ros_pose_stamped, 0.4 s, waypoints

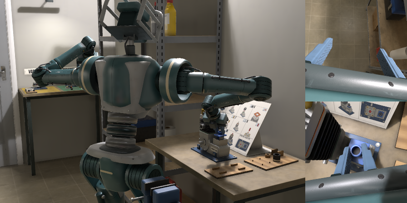R 440 -249 138, 62 -3 -79, -4 -100 1, 23. L 339 529 422, 46 49 -74, 72 -69 0, 95. Base. Camera -1178 -864 612, 83 52 -18, 53 -85 -1
right_pose: {position: {x: 0.4403, y: -0.2485, z: 0.1380}, orientation: {x: 0.945, y: -0.015, z: 0.326, w: 0.013}}
right_gripper: {position: 0.0227}
left_pose: {position: {x: 0.3394, y: 0.5295, z: 0.4220}, orientation: {x: -0.858, y: -0.367, z: -0.329, w: 0.143}}
left_gripper: {position: 0.0950}
base: {forward: 0.0000, left: 0.0000, turn_left: 0.000}

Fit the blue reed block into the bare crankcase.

right_pose: {position: {x: 0.4416, y: -0.2499, z: 0.1291}, orientation: {x: 0.949, y: -0.018, z: 0.315, w: 0.003}}
right_gripper: {position: 0.0099}
left_pose: {position: {x: 0.3393, y: 0.5296, z: 0.4221}, orientation: {x: -0.858, y: -0.367, z: -0.329, w: 0.143}}
base: {forward: -0.0002, left: -0.0001, turn_left: 0.000}
